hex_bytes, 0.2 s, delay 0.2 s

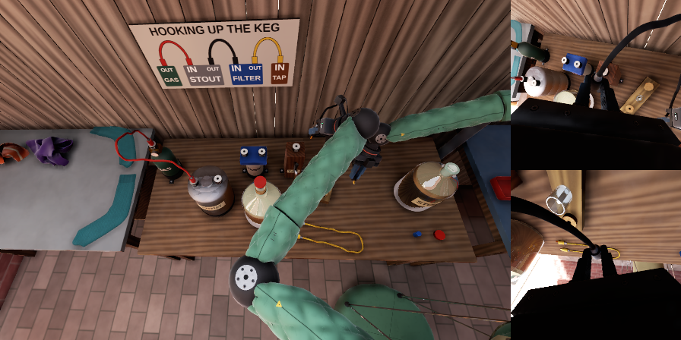R 381 956 436, -25 87 -43, 96 28 1, 18. L 177 714 502, -44 78 44, 89 45 10, 18. Base. Camera 1125, -5 89 44, 100 5 0

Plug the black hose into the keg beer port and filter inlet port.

83A5AF77B84997464AFFA7345918327FB8E2695FFF800800800
